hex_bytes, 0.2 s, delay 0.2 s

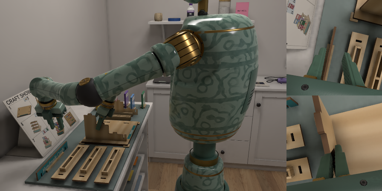R -225 544 1190, -36 93 5, 17 1 99, 6. L -381 481 1066, 6 94 33, 99 0 -17, 32. Base. Camera 636, -1 31 95, 100 2 0

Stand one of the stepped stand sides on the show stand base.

7FD7FE8007F77E37FEBB3800800800800800800B66800800800
